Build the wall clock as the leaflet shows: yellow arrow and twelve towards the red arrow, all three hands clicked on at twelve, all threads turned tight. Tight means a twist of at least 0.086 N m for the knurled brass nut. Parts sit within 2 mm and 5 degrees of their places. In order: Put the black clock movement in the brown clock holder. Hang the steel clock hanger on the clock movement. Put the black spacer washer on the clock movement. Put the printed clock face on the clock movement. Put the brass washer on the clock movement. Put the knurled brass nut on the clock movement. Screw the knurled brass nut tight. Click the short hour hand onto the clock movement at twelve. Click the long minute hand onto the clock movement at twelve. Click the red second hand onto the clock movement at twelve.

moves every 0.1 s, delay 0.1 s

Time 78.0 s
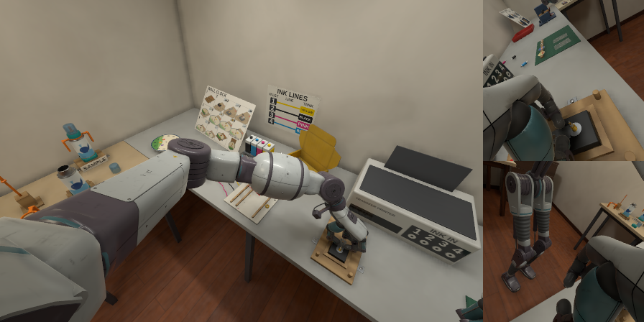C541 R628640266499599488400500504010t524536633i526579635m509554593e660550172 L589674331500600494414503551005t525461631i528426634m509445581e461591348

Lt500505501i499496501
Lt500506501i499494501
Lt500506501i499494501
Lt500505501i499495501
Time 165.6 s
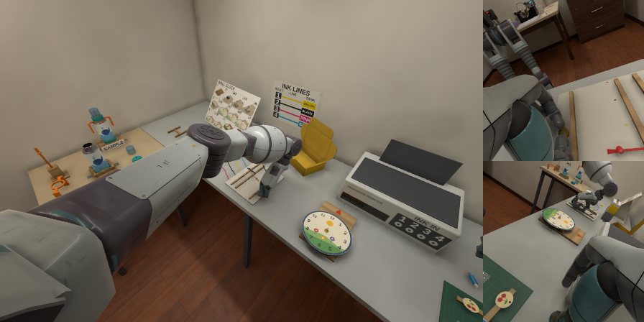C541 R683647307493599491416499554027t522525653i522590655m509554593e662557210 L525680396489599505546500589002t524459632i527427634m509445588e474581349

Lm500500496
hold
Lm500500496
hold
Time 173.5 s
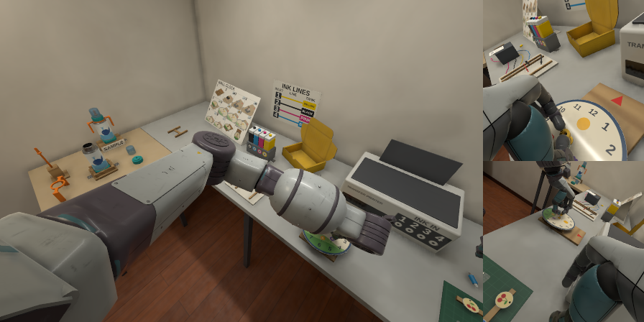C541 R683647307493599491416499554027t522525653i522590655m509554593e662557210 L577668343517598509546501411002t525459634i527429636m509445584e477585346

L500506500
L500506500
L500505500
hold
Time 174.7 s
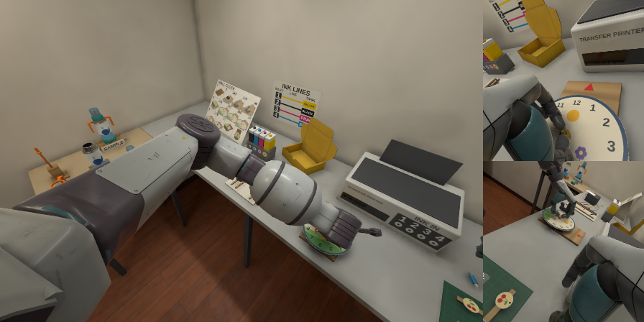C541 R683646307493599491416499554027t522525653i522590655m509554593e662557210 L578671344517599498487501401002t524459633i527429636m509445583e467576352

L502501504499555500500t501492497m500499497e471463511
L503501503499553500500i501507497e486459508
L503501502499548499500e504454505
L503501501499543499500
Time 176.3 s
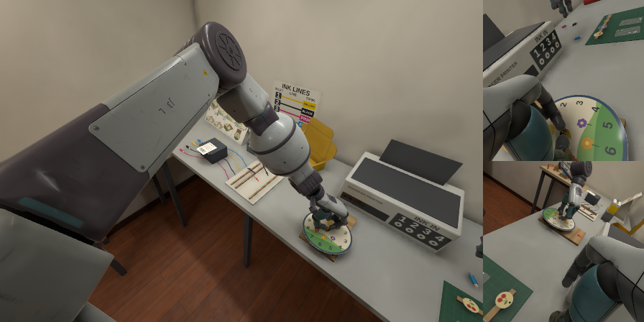C541 R683647307493599491416499554027t522525653i522590655m509554593e662557210 L579671345502599485400501497002t525459634i527429636m509444579e482530351

L501501501500507501500
L501501500500507500500
L501501501500507500500
L501501501500507500500
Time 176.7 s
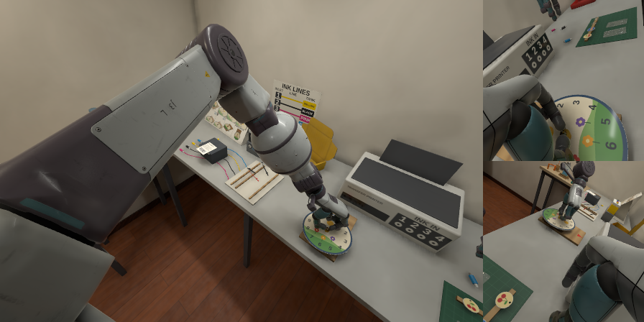C541 R683646307493599491416499554027t522525653i522590655m509554593e662557210 L579671344500599485400501507002t525459634i527429636m509444579e483531351

L503500500500515500500e510504497
L504500499500533500500e515515496
L505500497500548499500e516530497
L505501496501555500500e513545498
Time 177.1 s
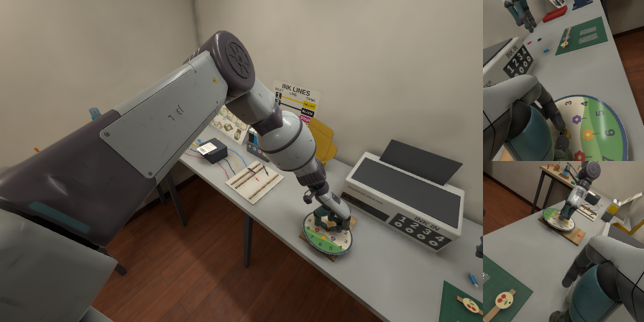C541 R683646307493599491416499554027t522525653i522590655m509554593e662557210 L580671344495599487408501539002t525459634i527429636m509444579e486533350

L503502496501554500500e513554496
L502501497501551500500e517554492
L502500497500545500500e520548488
L501501497500537501500e519539488
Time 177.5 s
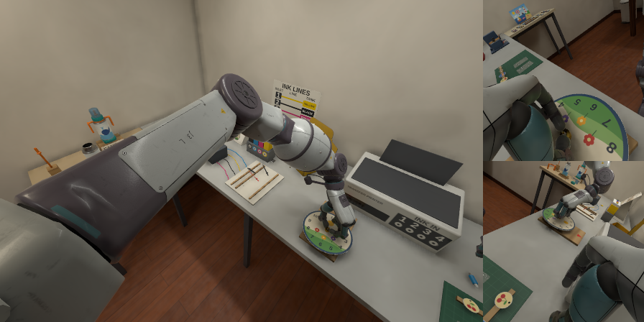C541 R683647307493599491416499554027t522525653i522590655m509554593e662557210 L581671343489599495465501594002t525459634i527429636m509444579e493556347

L501501498501526501500e515525490
L501501499501513501500
hold
hold
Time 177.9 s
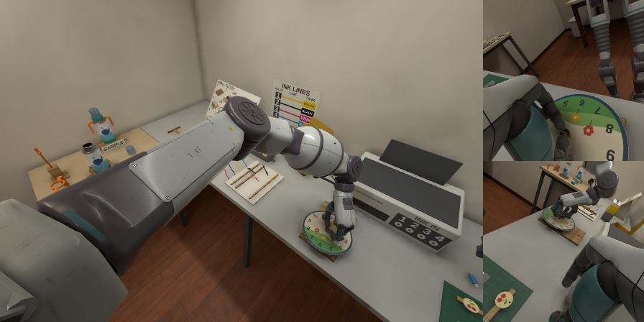C541 R683646307493599491416499554027t522525653i522590655m509554593e662557210 L580671343488599498487500599002t525459634i527429636m509444579e496562345

L501501500500500500500
Li501506497
Lt500496499i500503499
L500500500500499500500t500501500i500499500e496505501
L500500500500498500500e493508502
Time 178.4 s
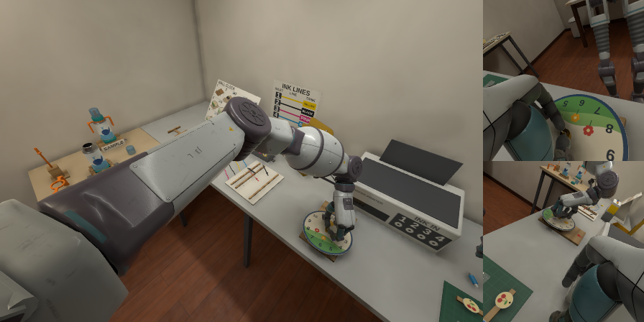C541 R683646307493599491416499554027t522525653i522590655m509554593e662557210 L580671343488599499487500599002t525459634i527429636m509444579e497563345

L500500500500497500500e492508502
L500500500500497500500t500502500i500497500m500500501e494505502
L500500500500497500500t500504500i499494500m500501506e496502502
L499500500500496500500i499494500m500502509
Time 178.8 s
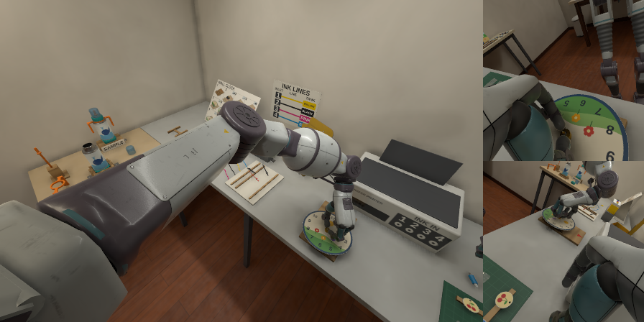C541 R683647307493599491416499554027t522525653i522590655m509554593e662557210 L580671343488599498484500599004t525460634i527428636m509444579e494565346

L499500500500494500500t499501499m500501509
L499499501500488500500m500500507
L499500501499480500500
L499500503500471499500t500499500i500500499m500500503
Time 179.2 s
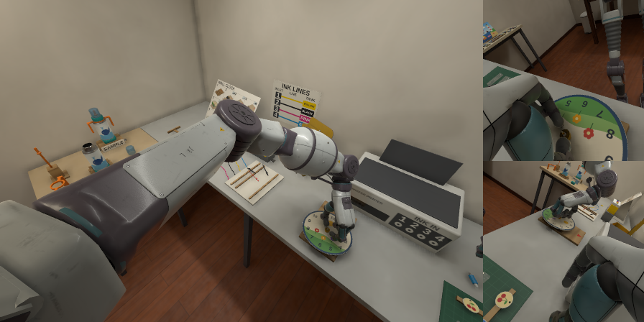C541 R683647307493599491416499554027t522525653i522590655m509554593e661557210 L580671343488599497471500596009t524463633i526422636m509446591e488564348

L499501503500463499500
L499500502500460499500
L498500502500459499500
L498499502500464499500
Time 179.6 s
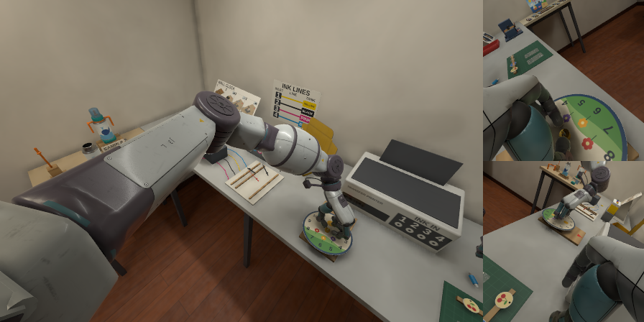C541 R683647307493599491416499554027t522525653i522590655m509554593e662557210 L580671343490599492433499574008t524462633i526422635m509446593e477561352

L498499501499470499500
L499500500500481498500
L500500500500491499500
hold
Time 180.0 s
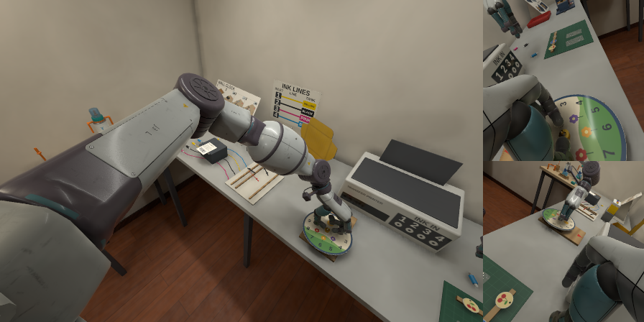C541 R683647307493599491416499554027t522525653i522590655m509554593e662557210 L580671344495599489409500540008t524462633i526422635m509446593e469553355

hold
L500500500500501499500
L500500500500502499500t500496500i500504500
L500500500500503500500
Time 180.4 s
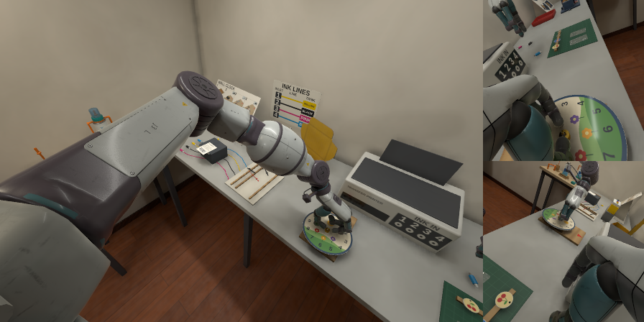C541 R683647307493599491416499554027t522525653i522590655m509554593e662557210 L580671344496599488408500539007t524462633i526422635m509446593e468553355

L500500500500503500500t500496500i500505500
L501500499500503500500t500502500i500505500
L500500499500504500500i501505500
L501500499500507500500i500505500
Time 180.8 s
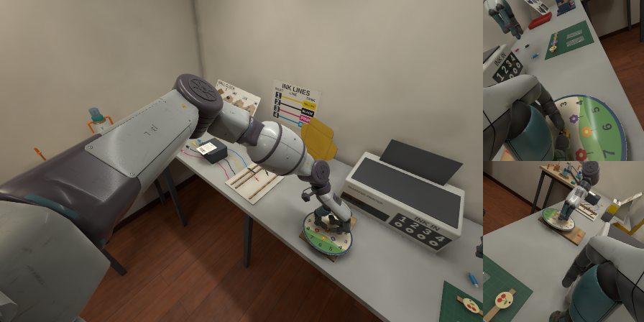C541 R683647307493599491416499554027t522525653i522590655m509554593e662557210 L580671344495599489410500543002t524459633i527427635m509446593e469554355

L500501500500511500500i500505500
L501501500500520500500t500497499i500501499
L501501499500530500500t501494498i501503497m500500497
L501501498500542501500t501492497i501505496m500501496e538519487
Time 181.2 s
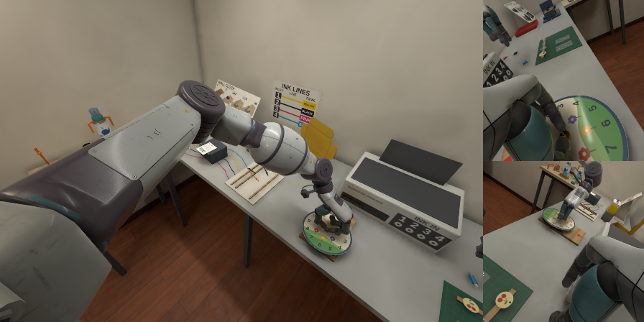C541 R683647307493599491416499554027t522525653i522590655m509554593e662557210 L580671344494599490418501557002t524461633i527431636m509446593e471558354

L502501497500550501500m500501496
L502501496500554501500t501493497i502508496m500500496
L501501496501554501500m500500496
L500501497501547501500m500500496
